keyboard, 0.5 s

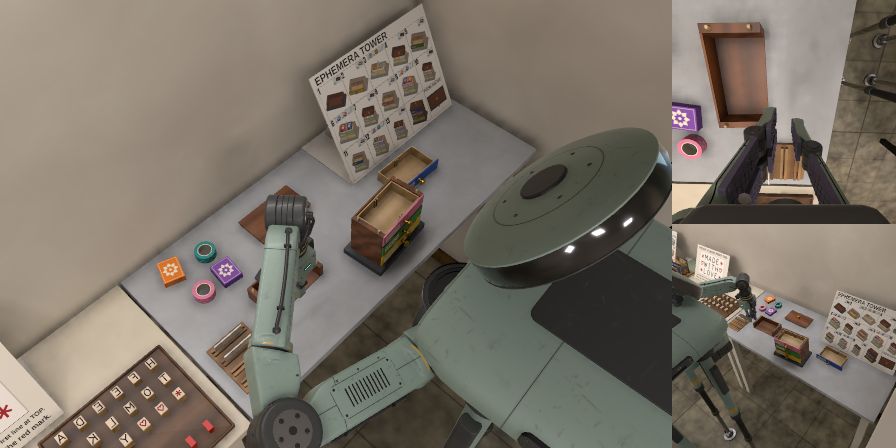R -80 1076 633, 1 100 1, 74 0 -67, 16. Base. Camera 2005, 0 81 59, 100 0 0

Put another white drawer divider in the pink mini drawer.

> a89 f31 s64 e1
